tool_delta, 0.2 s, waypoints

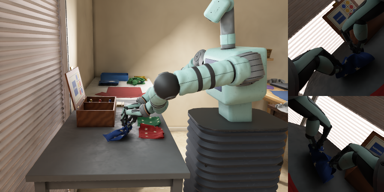R -81 410 1127, -29 90 -32, -88 -38 -27, 0, tips 12 31 105, 17 41 105, 3 42 104. L -74 406 1053, -34 93 15, 93 36 -10, 0, tips 13 -30 105, 18 -41 105, 3 -44 104. Base. Camera 478, 1 24 97, 100 -3 0

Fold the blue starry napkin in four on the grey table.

R502520487504505501500t503522491i499485493m500497499 L497480481495497498499t502480492i498515493m500503499 B500500500
